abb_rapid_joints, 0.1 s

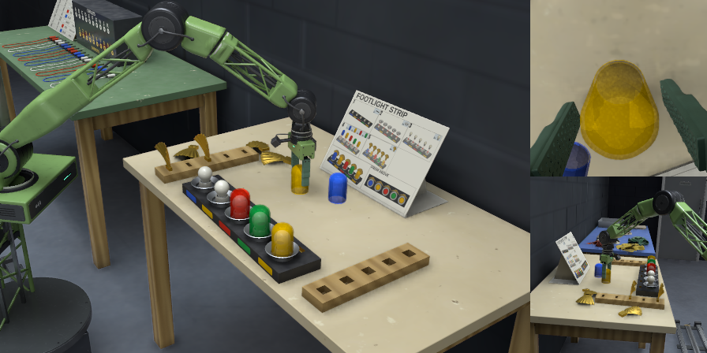R joints -7 49 77 0 54 157, 1003 108 46, 0 0 -100, -49 87 0, 75. Torso joints 547. Base. Camera 1223 -1720 959, -16 88 -44, 98 18 0
MoveAbsJ [-6.5,49.1,77.3,0.0,53.6,157.1], vmax, fine, tool0;
g_MoveTo 75.4;
Set_torso [546.7];
Set_base [0.0,0.0,0.0];

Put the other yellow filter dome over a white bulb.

MoveAbsJ [-6.5,49.0,77.5,0.0,53.5,157.1], vmax, fine, tool0;
g_MoveTo 53.4;
